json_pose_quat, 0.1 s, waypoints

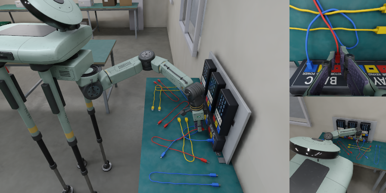R 834 -37 52, 24 3 -97, -13 99 0, 11. Base. Camera 673 -767 777, -15 79 -59, 99 17 -2
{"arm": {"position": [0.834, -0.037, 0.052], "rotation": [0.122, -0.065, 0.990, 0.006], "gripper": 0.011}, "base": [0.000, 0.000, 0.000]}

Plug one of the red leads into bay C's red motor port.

{"arm": {"position": [0.862, -0.036, 0.055], "rotation": [0.103, -0.080, 0.991, 0.008], "gripper": 0.000}}
